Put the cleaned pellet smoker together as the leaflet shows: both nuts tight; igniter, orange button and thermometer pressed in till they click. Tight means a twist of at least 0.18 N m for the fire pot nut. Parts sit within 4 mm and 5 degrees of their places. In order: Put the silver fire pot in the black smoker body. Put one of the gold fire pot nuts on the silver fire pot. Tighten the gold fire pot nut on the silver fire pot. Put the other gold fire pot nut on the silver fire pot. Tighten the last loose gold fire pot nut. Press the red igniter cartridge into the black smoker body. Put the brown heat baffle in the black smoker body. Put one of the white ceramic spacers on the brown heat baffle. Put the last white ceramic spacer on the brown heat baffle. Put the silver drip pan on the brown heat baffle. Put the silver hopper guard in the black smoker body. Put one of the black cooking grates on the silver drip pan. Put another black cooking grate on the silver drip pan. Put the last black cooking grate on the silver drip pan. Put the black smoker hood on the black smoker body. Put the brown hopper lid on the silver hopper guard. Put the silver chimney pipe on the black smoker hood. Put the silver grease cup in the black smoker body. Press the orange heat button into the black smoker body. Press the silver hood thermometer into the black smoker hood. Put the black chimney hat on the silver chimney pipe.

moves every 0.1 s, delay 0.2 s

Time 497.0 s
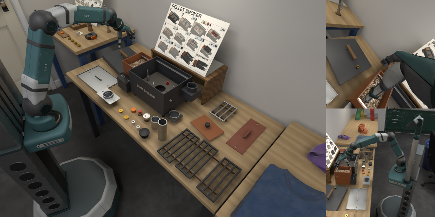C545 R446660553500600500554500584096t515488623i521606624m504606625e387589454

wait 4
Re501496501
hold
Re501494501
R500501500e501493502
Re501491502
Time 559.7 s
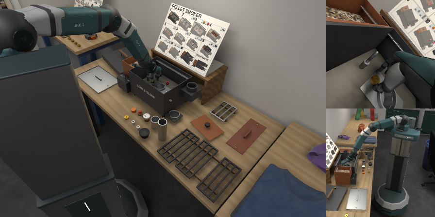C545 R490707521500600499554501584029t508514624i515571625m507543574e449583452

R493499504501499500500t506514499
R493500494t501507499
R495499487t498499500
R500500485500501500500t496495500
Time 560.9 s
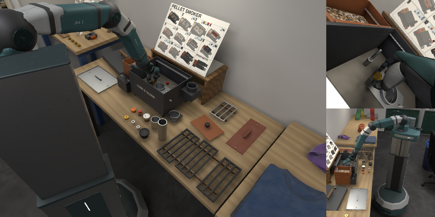C545 R488707518500600500555500584019t516523624i515570625m507543574e450579453

Rt500503500i500496500
Rt500503500i500496500
Ri500496500
Rt499498500i500496500
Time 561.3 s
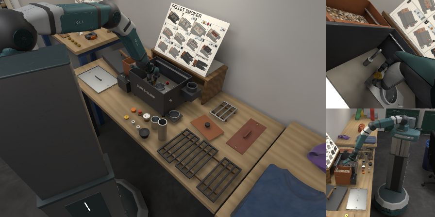C545 R488707518500600500555500584013t516527624i515566625m507543574e450579453

Rt499501500i500498500
Rt500507498i501493498m500500498
Rt501514497i502488496m500500497
Rt501515496i502486495m500500497
Rt501515496i502485495m500500497
Rm500500497
Rm500500497
Rm500500497
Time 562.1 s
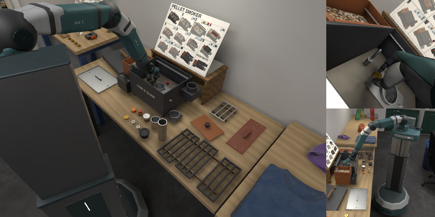C545 R488707518500600500555500584009t515529624i515562625m507544571e450579453

hold
Rm500500497
hold
Rm500500497
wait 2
Rm500501498
hold
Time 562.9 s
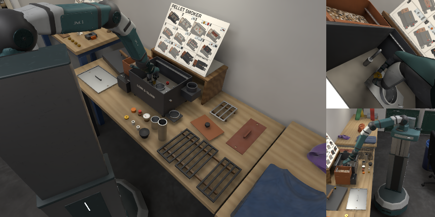C545 R488707518500600500555500584010t515529624i515562625m507544563e450579453

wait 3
Rt501510497i502491497m500500501
Rt500497500i500503500m500500502
Rt499495500i501505500m500500503
R500500500t494496500i506503500m500500503
Rt488501500i511499500
Rt485506500i513494500m500500502
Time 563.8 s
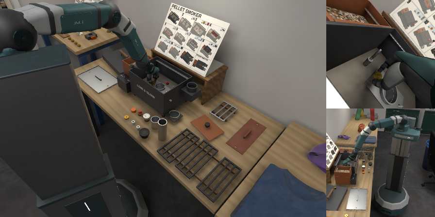C545 R488707518500600500555500584016t514525624i517566625m507545565e450579453

Rt489508500i509493500
Rt498510500i502491499m500500502
Rt508514499i495487497
Rt513516498i493484495
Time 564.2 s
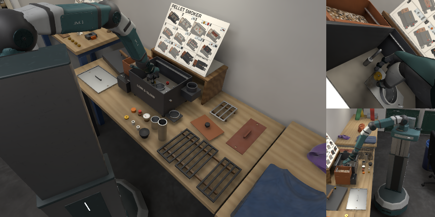C545 R488707518500600500555500584007t500531624i530561625m507545567e450579453

Rt514510499i494489496
Rt514510498
Ri494489495m500500501
Rt514512496i494489494
Rt515513496
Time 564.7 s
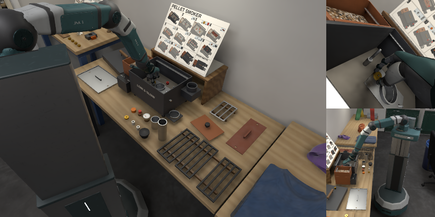C545 R488707518500600500555500584002t503534624i527557625m507545568e450579453

Rt516514495i494488494
hold
Rt516515495i495487495
Rt516517495
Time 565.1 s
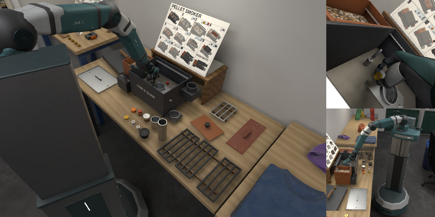C545 R488707518500600500555500584006t504531623i522559625m507545569e449580453

Rt510499500i496503500
Rt509496500i498505500
Rt508496500i500506500
Rt499497500i504503500
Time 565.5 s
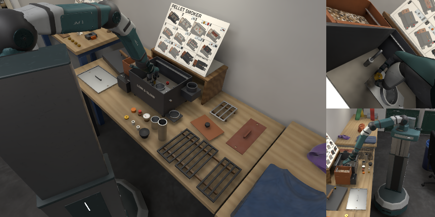C545 R488707518500600500554500584012t510527624i516563625m507545569e449580453

Rt491500500i509500500
Rt486505500i513495500
Rt487508500i512493500
Rt495509500i506492499
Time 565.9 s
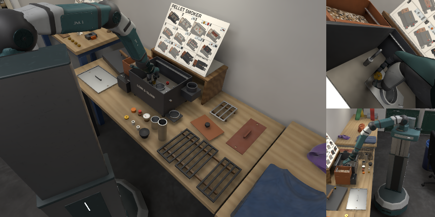C545 R488707518500600500555500584016t509525624i521566625m507545569e450579453

Rt504512499i497488497
Rt511515498i492485495
Rt515511499
hold
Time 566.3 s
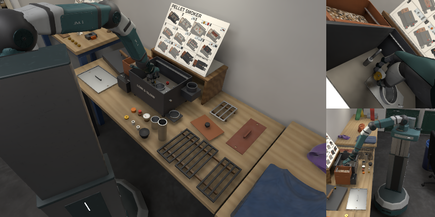C545 R488707518500600500555500584003t501533624i529557624m507545569e450579453

Rt514511498i495489496
Rt512513496i494489495
Rt513514496
Rt513515495i494488494
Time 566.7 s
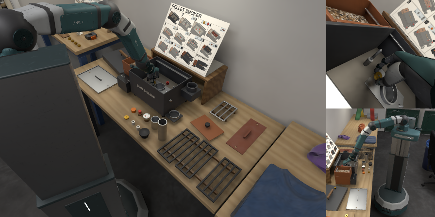C545 R488707518500600500555500584005t506532625i527557625m507545569e450579453

Rt513516495i494487494
Rt513517494
Rt513517494
Rt508500500i497502500
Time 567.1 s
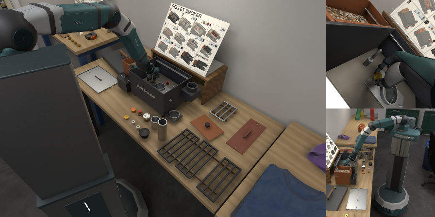C545 R488707518500600500555500584008t507530624i520560625m507545569e450580453

Rt508498500i498504500
Rt508496500i498506500
Rt501497500i501504500
Rt494499500i507501500
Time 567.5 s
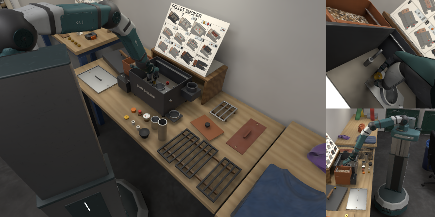C545 R488707518500600500555500584013t514527624i516564625m507545569e450579453

Rt488503500i512497500
Rt486507500i513493500
Rt490508500i508492500
Rt500511499i501490498
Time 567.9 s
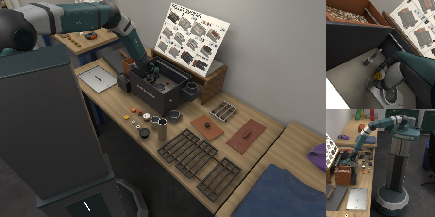C545 R488707518500600500555500584014t506526624i525565625m507545569e450579453

Rt509514498i494486496
Rt513516497i492484494
Rt514510499i493489496
hold
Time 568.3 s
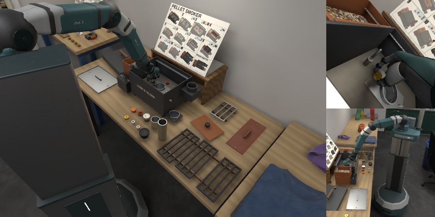C545 R488707517500600500555500584002t501534624i529556624m507545569e450579453

Rt514511497i494489495
Rt513513496i494489495
Rt513514495
Rt513515495i494488495
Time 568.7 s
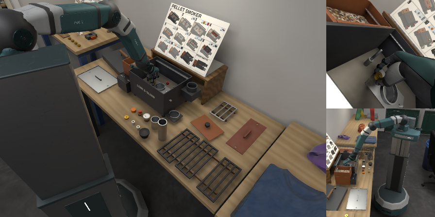C545 R488707518500600500555500584005t506531625i526556625m507545569e449579453

Rt513517494i495487494
Rt513518494
Ri498486494
Rt507499500i497503500
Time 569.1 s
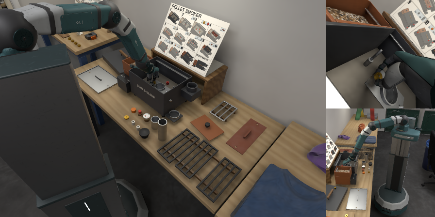C545 R488707518500600500555500584009t508529624i519560625m507545569e449580453

Rt508496500i498506500
Rt507496500
Rt497498500i504503500
Rt489501500i510499500
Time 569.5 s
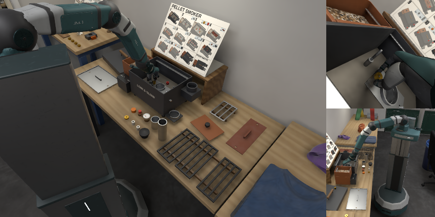C545 R488707518500600500555500584014t514526624i516565625m507545569e450579453

Rt486506500i514495500
Rt488507500i512493500
Rt496509500i504491499
Rt506513499i496487497
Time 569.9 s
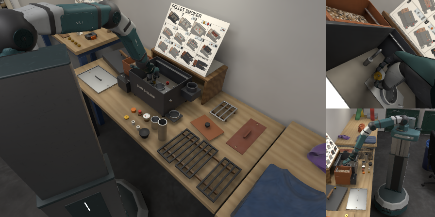C545 R488707518500600500555500584014t505526624i525565625m507545569e450579453

Rt512516498i491484495
Rt515511499i493488496
Rt514511498
Rt514511497i495489495
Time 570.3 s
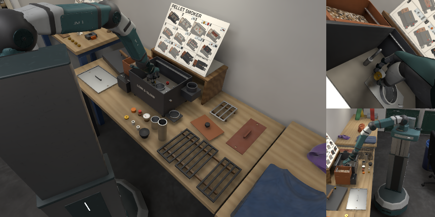C545 R488707517500600500555500584002t502534624i528556625m507545569e450579453

Rt513513496
Ri494489494
Rt513515495i494488494
Ri494488494
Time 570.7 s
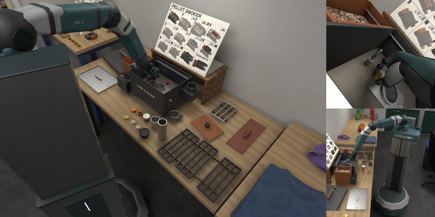C545 R488707518500600500555500584005t506531625i526557625m507545569e449579453

Rt513517494
Rt513518494i498486494
Rt507500500i496502500
Rt507497500i497505500
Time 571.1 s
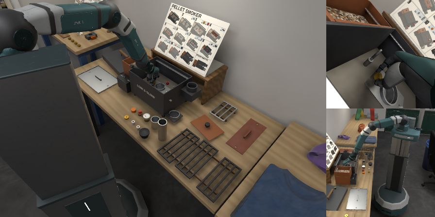C545 R488707518500600500555500584009t508529624i519560625m507545569e449580453

Rt507496500i498506500
Rt499497500i502503500
Rt492500500i508500500
Rt487504500i513496500
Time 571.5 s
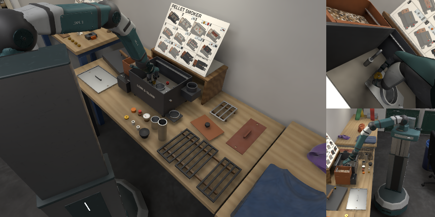C545 R488707518500600500555500584015t515526624i516566625m507545569e450579453

Rt487507500i513493500
Rt493508500i507492500
Rt502511499i499489498
Rt510515498i493485496
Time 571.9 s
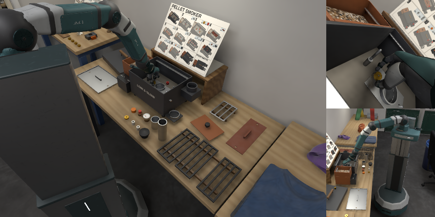C545 R488707518500600500555500584010t501529624i530562625m507545569e450579453

Rt512516497i491485494
Rt513511499i493489496
Rt514511498
Rt514512497i495489495
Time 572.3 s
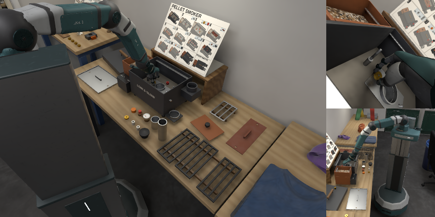C545 R488707518500600500555500584002t502534624i527556625m507545569e449579453

Rt514513496
Rt513514495i494489494
Rt513516494
Ri495488494
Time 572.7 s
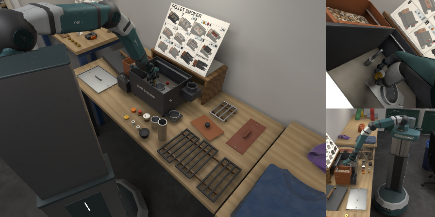C545 R487707518500600500555500584005t506531625i525557625m507545569e449579453

Rt507515494
R506499498i498489496
R506499496500501500500t494490502i496508502
R506499495t492485502i497511501
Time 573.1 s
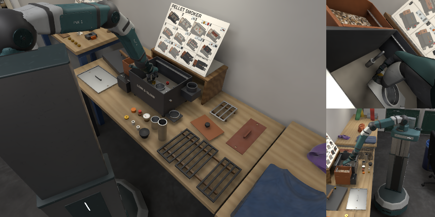C545 R487707519500600500554500584000t522539622i518556624m507545569e449580453

R504500495t490487502i499509501
Rt486494501i505503500
R499500500t486501500i511498500
Rt486506500i514494500
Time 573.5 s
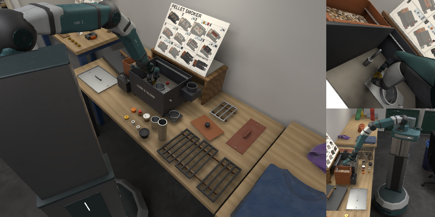C545 R489707517500600500555500583015t515525624i516566625m507545569e450580452

R499500501t490508500i511493500
Rt499510500i503491499
Rt508514499i495487497
Rt512516497i491484494
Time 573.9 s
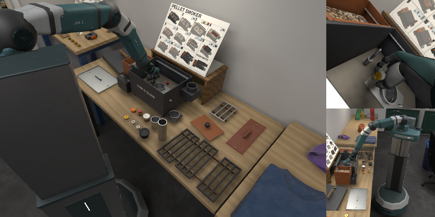C545 R488707518500600500555500583008t500530624i531561625m507545569e450580453

R500500500t514511499i493489496
Rt514511498
Ri495489495
Rt513513496i495489495
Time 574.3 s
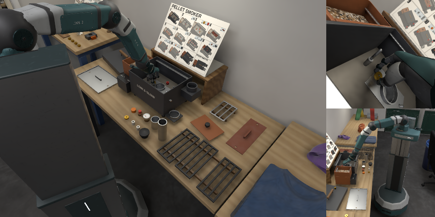C545 R488707518500600500555500584003t504533625i527556625m507545569e449580453

Rt513514495i494489494
Ri494489494
Rt513516494i494488494
R503499499t514517495i496487495
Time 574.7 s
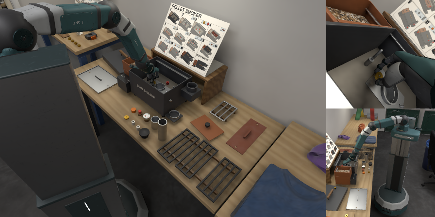C545 R487707518500600500555500584005t506531624i524557625m507545569e449580453

Rt513518494i498486495
Rt507500500i497502500
Rt507497500i498505500
Rt507496500i499506500
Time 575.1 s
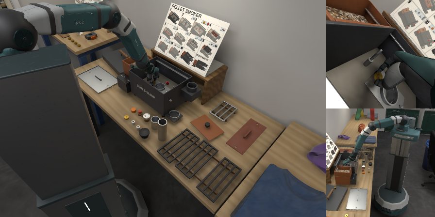C545 R488707518500600500555500584010t508529624i517561625m507545569e449580453

Rt498497500i503503500
Rt491500500i509499500
Rt486505500i513495500
Rt487507500i512493500
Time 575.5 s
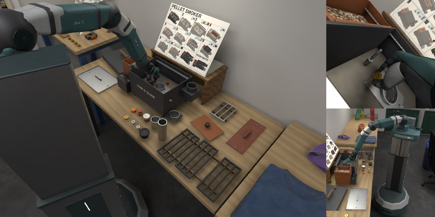C545 R488707518500600500555500583016t513525624i517567625m507545569e450580453

Rt494509499i505492499
Rt504512499i498489497
Rt511516498i492485495
Rt515511499
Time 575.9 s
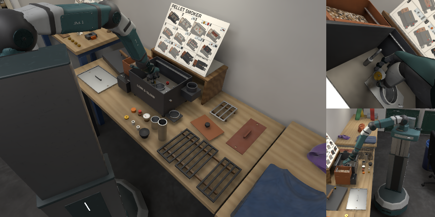C545 R488707518500600500555500583007t500531624i530560625m507545569e450580453

hold
Rt514511498
Rt512513496i494489495
Rt512514496
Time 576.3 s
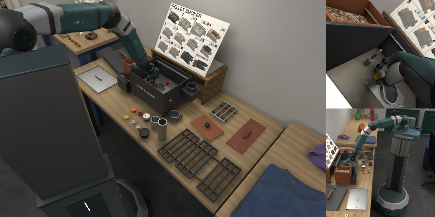C545 R488707518500600500555500584004t505532625i527557625m507545569e450580453

Rt513515495i494488494
Rt513516494i495487494
Rt513517494
Rt513517494i497486494
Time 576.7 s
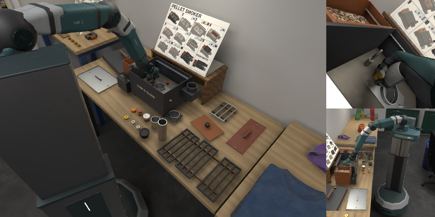C545 R488707518500600500555500584007t507530624i522559625m507545569e450580453

Rt507500500i496502500
Rt507498500i497504500
Rt507496500i498506500
Rt500497500i501503500
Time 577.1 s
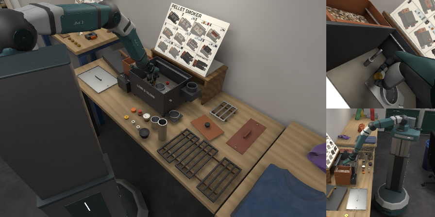C545 R488707518500600500555500584012t510527624i517563625m507545569e449580453

Rt493499500i506501500
Rt488503500i512497500
Rt486507500i513494500
Rt491508500i509492500
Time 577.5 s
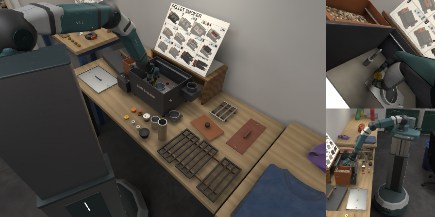C545 R488707518500600500555500583016t513525624i518567625m507545569e450580453

Rt500511499i501490498
Rt509514498i494486496
Rt513516497i492484494
Rt514510499i493489496
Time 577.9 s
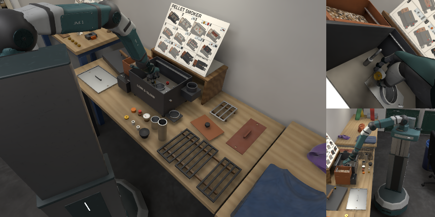C545 R488707517500600500555500583003t501533624i529557624m507545569e450580453

hold
Rt514511497
Rt513513496i495489495
Rt513514495i494489494
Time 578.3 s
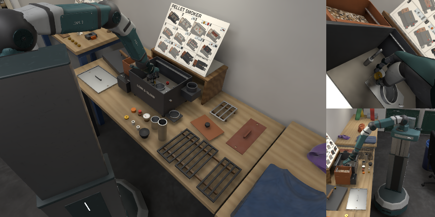C545 R488707518500600500555500584004t505532625i526557625m507545569e450580453

Rt513515495i494488494
Rt513516494
Ri496487495
R505499498t504515494
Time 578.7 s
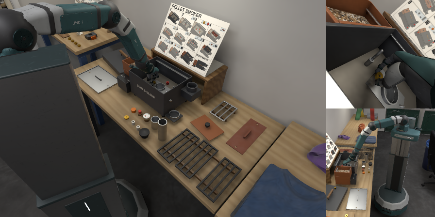C545 R487707518500600500555500584007t510530625i522559625m507545569e449580453

Rt497496500i496505500
R504500496t493489502i499508501
Rt492489502i500509501
Rt488494500i504504500
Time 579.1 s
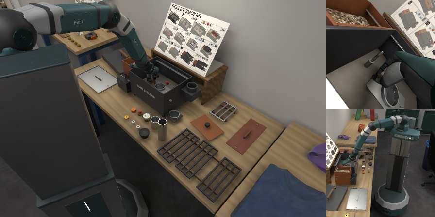C545 R487707519500600500555500584001t523536622i516559624m507545569e449580453

R500501500t487501500i510499500
Rt485505500i513495500
R498500500t487507500i511493500
Rt496509499i504491499
